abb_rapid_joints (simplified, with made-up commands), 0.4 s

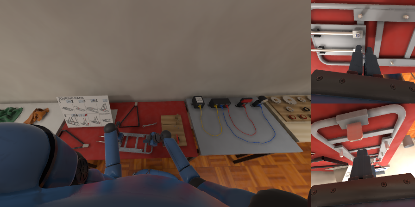R joints -34 2 82 42 -65 -72, 366 142 52, -6 69 -72, -100 -8 0, 0. L joints 27 -10 106 0 -96 149, 340 346 55, 0 0 -100, -8 -100 0, 10. Torso joints 742. Base. Camera 105 13 902, 61 10 -78, 17 -99 0
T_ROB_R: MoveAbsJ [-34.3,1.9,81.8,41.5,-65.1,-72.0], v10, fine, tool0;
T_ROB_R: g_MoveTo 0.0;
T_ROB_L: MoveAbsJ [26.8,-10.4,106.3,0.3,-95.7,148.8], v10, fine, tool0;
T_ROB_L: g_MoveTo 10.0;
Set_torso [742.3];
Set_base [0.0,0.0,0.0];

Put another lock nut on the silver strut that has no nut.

T_ROB_R: g_MoveTo 0.1;
T_ROB_L: MoveAbsJ [29.2,-10.5,105.9,0.2,-95.2,151.1], v40, fine, tool0;
T_ROB_L: g_MoveTo 0.4;
Set_base [0.1,-0.2,0.0];
